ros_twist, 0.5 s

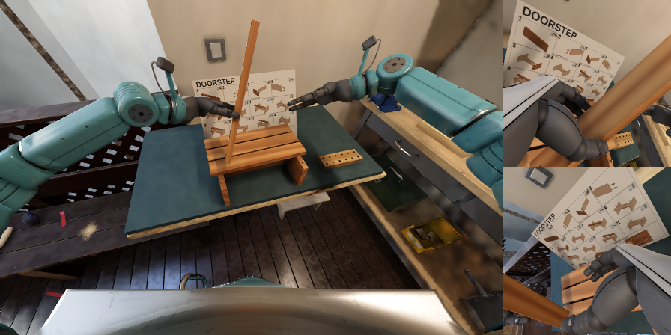R 560 -137 321, -36 93 -11, 72 21 -66, 72, tips 15 3 124, 21 90 125, 4 91 125. L 515 46 314, -3 -96 -26, -90 -9 43, 46, tips 16 -16 124, 22 -77 126, 4 -77 126. Base. Head 0 52. Camera 114 0 580, 62 0 -78, 0 -100 0

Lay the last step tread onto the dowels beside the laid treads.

right_twist: {linear: {x: 0.022, y: 0.001, z: -0.001}, angular: {x: 0.13, y: 0.16, z: -0.12}}
right_gripper: {position: 0.072}
right_thumb: {thumb_x: 0.000, thumb_y: 0.000, thumb_z: 0.000}
right_index: {index_x: 0.000, index_y: 0.000, index_z: 0.000}
right_middle: {middle_x: 0.000, middle_y: 0.000, middle_z: 0.000}
left_twist: {linear: {x: 0.019, y: -0.218, z: -0.032}, angular: {x: -0.49, y: 0.47, z: 0.60}}
left_gripper: {position: 0.031}
left_thumb: {thumb_x: 0.000, thumb_y: 0.000, thumb_z: 0.000}
left_index: {index_x: 0.000, index_y: 0.000, index_z: 0.000}
left_middle: {middle_x: 0.000, middle_y: 0.000, middle_z: 0.000}
cmd_vel: {linear: {x: 0.000, y: 0.000}, angular: {z: 0.000}}
head: {pan: 0.00, tilt: 0.00}
